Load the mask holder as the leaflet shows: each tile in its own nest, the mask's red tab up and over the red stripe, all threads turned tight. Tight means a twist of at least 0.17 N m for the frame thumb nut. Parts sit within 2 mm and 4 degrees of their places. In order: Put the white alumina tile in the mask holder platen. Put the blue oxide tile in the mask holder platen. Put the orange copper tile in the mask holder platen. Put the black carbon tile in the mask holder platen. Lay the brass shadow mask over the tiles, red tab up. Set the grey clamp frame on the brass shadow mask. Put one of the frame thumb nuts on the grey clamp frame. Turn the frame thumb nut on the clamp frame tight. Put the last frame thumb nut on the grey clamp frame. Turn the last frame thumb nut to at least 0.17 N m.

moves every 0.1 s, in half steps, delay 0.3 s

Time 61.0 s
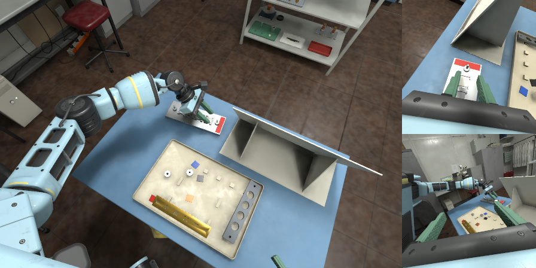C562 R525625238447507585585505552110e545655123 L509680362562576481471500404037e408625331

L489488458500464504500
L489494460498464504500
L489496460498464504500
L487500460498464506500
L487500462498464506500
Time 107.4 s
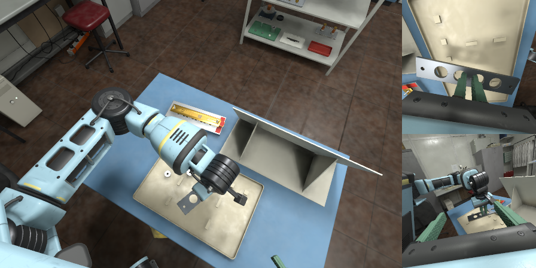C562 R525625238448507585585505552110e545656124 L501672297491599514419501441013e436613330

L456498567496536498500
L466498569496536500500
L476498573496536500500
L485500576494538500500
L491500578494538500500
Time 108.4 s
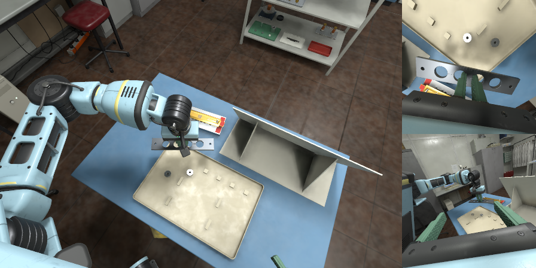C562 R525625238448507585585505552110e545656124 L484672335499600505400499507013e407611333

L529516595500522502500
L529518587500514500500
L528520575500508500500
L520518555502506500500
L515516535
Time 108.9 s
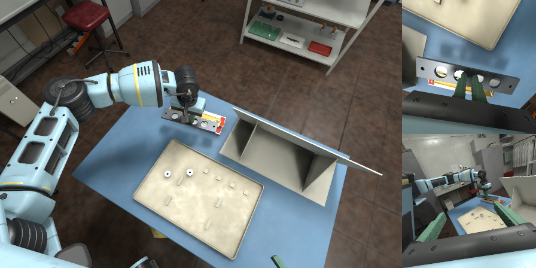C562 R525625238448507585585505552110e545656124 L490675362499600501406499534013e421612333

L507512516
L504506504500500500500
hold
hold
L500500500
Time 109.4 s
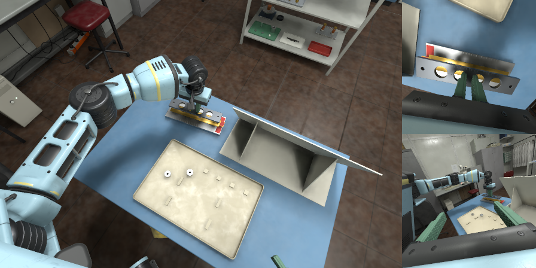C562 R525625238448507585585505552110e545656124 L494680373499600501407498537013e430615331

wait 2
L500500500
L498502500
L498506500
L498508502
L498510502
L498510500
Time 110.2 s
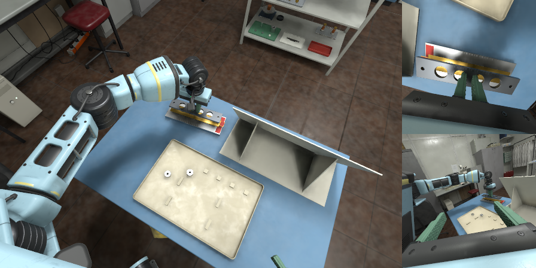C562 R525625238448507585585505552110e545656124 L494680373499600501407499537013e430615331

L500510498
L500510500
L498512500
L500512500
L500510500502500500500
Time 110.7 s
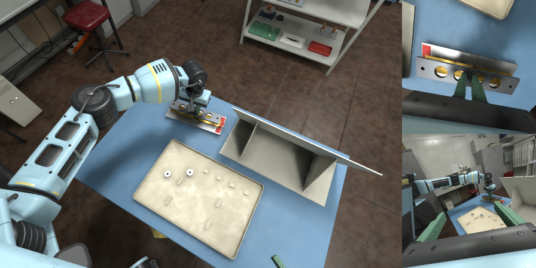C562 R525625238448507585585505552110e545656124 L494683373499600501407499537013e430617331

L500510500
L498510500
L498510500
L498508502
hold
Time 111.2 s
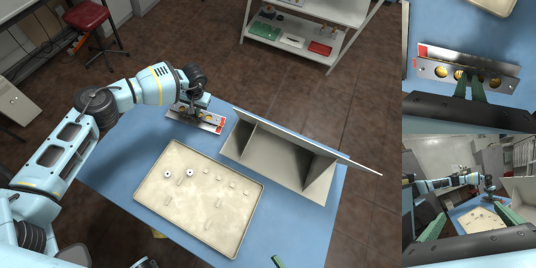C562 R525625238448507585585505552110e545656124 L494687373499600502407498537013e430618331

L498502500
hold
hold
L498502500500500500516
hold
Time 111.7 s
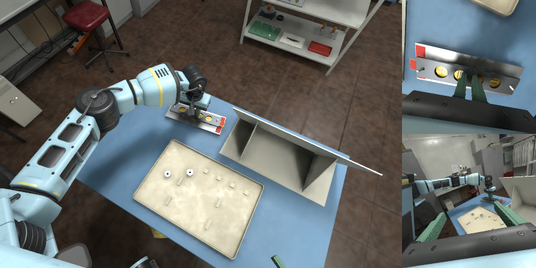C562 R525625238448507585585505552110e545656124 L494688373499600502407499537013e430618331

hold
hold
L502498500
L502488500
L500476498500496500500
